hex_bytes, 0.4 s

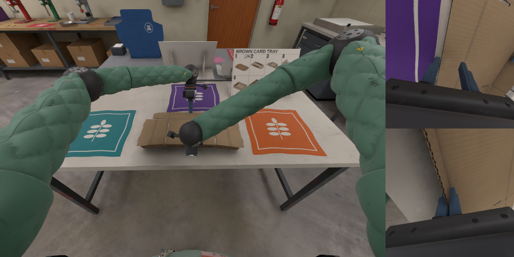R -5 566 435, 0 90 44, 2 -44 90, 2. L -11 558 701, 0 91 -42, -2 -42 -91, 40. Base. Head 0 45. Camera 586, 0 71 70, 100 0 0

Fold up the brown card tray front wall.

8037F27F870881980AFF6800800800800800800A31800800800800800
